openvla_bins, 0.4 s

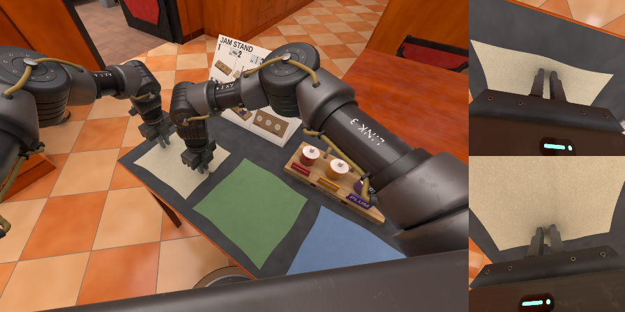R -111 43 685, 0 60 80, 59 -64 49, 14. L -271 -49 756, 0 60 80, 59 -65 49, 13. Base. Head -7 53. Camera 584, 0 -61 -79

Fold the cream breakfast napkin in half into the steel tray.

128 128 128 128 128 129 15 128 128 128 128 128 128 11 128 128 128 128 128
